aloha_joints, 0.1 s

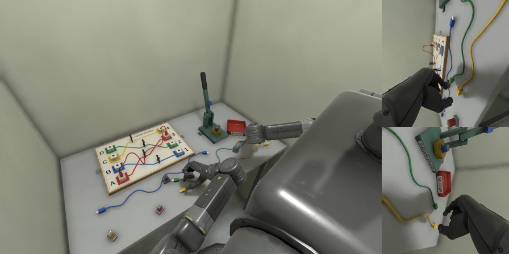R joints 3 61 -38 119 -3 -100 56, 295 -464 66, -29 -61 -73, 90 -43 0, 12, tips 15 28 125, 15 67 126, 7 43 74, -10 40 66, -22 39 59. L joints 27 -3 -79 92 -30 -104 32, 353 -40 53, 27 63 -73, -92 39 0, 12, tips 15 -28 125, 15 -65 125, 6 -44 74, -10 -40 66, -21 -39 60. Torso joints 347. Base. Camera 45 233 674, 56 -53 -63, -68 -73 1
[0.464, -0.046, -1.382, 1.606, -0.528, -1.820, 0.558, 0.12, 0.015, -0.028, 0.125, 0.015, -0.065, 0.125, 0.006, -0.044, 0.074, -0.010, -0.040, 0.066, -0.021, -0.039, 0.060, 0.051, 1.060, -0.671, 2.075, -0.056, -1.750, 0.980, 0.13, 0.015, 0.028, 0.125, 0.015, 0.067, 0.126, 0.007, 0.043, 0.074, -0.010, 0.040, 0.066, -0.022, 0.039, 0.059, 0.347, 0.000, 0.000, 0.000]

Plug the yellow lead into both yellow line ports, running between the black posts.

[0.487, -0.041, -1.417, 1.584, -0.491, -1.816, 0.606, 0.12, 0.015, -0.028, 0.125, 0.016, -0.066, 0.126, 0.006, -0.044, 0.074, -0.010, -0.040, 0.066, -0.021, -0.039, 0.060, 0.040, 1.063, -0.674, 2.062, -0.060, -1.731, 0.992, 0.12, 0.015, 0.028, 0.125, 0.015, 0.066, 0.126, 0.006, 0.043, 0.074, -0.010, 0.040, 0.066, -0.021, 0.039, 0.059, 0.347, 0.000, 0.000, 0.000]
